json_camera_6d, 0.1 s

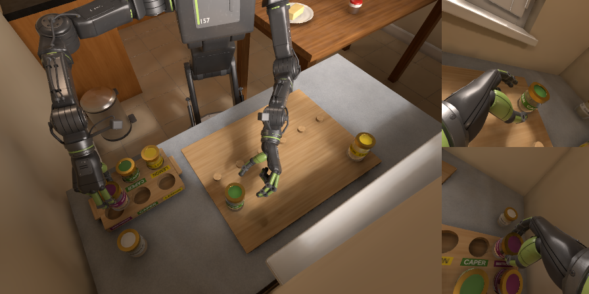R -315 124 727, 5 55 83, 24 80 -55, 52, tips 15 13 124, 24 80 126, 6 81 125, -10 43 56, -22 42 50. L 94 110 789, -68 72 14, -60 -65 46, 72, tips 15 -3 124, 24 -90 126, 7 -90 125, -10 -40 66, -22 -39 59. Base. Camera 1650, -4 -55 -83
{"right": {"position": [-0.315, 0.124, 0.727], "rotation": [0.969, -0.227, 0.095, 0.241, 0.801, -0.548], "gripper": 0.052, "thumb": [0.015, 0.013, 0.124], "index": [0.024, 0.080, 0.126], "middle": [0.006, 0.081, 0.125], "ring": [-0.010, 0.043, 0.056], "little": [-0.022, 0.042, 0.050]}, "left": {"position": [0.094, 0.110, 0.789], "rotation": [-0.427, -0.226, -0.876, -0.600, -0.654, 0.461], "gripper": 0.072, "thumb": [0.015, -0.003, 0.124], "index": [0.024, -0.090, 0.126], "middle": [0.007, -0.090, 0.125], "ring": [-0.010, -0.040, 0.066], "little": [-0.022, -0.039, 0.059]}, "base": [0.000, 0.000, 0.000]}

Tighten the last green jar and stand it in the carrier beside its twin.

{"right": {"position": [-0.340, 0.140, 0.719], "rotation": [0.959, -0.255, 0.122, 0.279, 0.790, -0.546], "gripper": 0.037, "thumb": [0.015, 0.030, 0.122], "index": [0.023, 0.071, 0.125], "middle": [0.006, 0.072, 0.123], "ring": [-0.010, 0.043, 0.056], "little": [-0.022, 0.042, 0.050]}, "left": {"position": [0.093, 0.111, 0.790], "rotation": [-0.427, -0.226, -0.876, -0.600, -0.654, 0.461], "gripper": 0.072, "thumb": [0.014, -0.003, 0.124], "index": [0.024, -0.090, 0.126], "middle": [0.007, -0.090, 0.125], "ring": [-0.010, -0.040, 0.066], "little": [-0.022, -0.039, 0.058]}, "base": [0.000, 0.000, 0.000]}
